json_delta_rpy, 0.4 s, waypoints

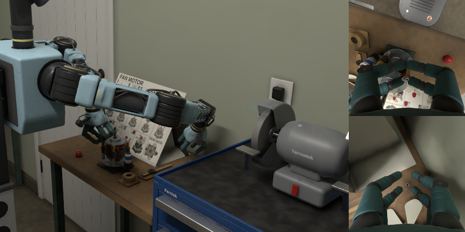R 604 -189 50, 21 45 -87, 91 -42 0, 18, tips 19 -17 131, 19 17 131, -19 17 131, -19 -17 131. L 305 -19 95, 13 -5 -99, -26 96 -9, 0, tips 19 6 109, 19 -7 109, -19 -13 110, -19 11 109. Base. Camera -509 -1252 705, 66 68 -32, 73 -68 3

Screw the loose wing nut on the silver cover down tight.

{"right": {"position": {"x": 0.3, "y": -0.2, "z": -0.2}, "rotation": {"roll": -0.1, "pitch": 0.0, "yaw": 0.0}, "index": {"index_x": 0.0, "index_y": -0.4, "index_z": 0.1}, "middle": {"middle_x": 0.0, "middle_y": 0.4, "middle_z": -0.3}, "ring": {"ring_x": 0.0, "ring_y": 0.3, "ring_z": 0.5}}, "left": {"position": {"x": -2.3, "y": 6.9, "z": 1.6}, "rotation": {"roll": 2.4, "pitch": 6.1, "yaw": -20.8}, "thumb": {"thumb_x": 0.0, "thumb_y": 1.0, "thumb_z": -1.0}, "index": {"index_x": 0.0, "index_y": 0.7, "index_z": -1.9}, "middle": {"middle_x": 0.0, "middle_y": 5.0, "middle_z": -1.7}, "ring": {"ring_x": 0.0, "ring_y": -3.8, "ring_z": -2.0}}, "base": {"forward": 0.0, "left": 0.1, "turn_left": 0.0}}
